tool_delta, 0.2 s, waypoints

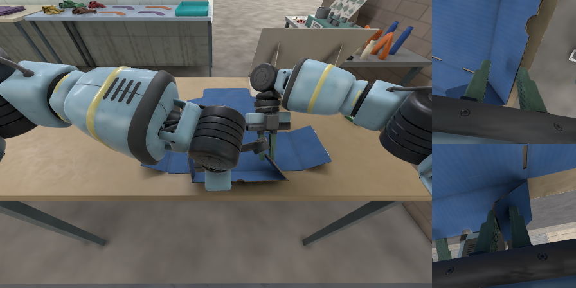R 145 375 285, 4 76 -65, 100 -1 4, 16. L 3 367 222, 0 95 31, 3 31 -95, 36. Base. Head 0 49. Camera 1257, 0 75 66, 100 0 0

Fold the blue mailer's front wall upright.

R509504514502500500484 L501498529500500499464 B500500500 E500500
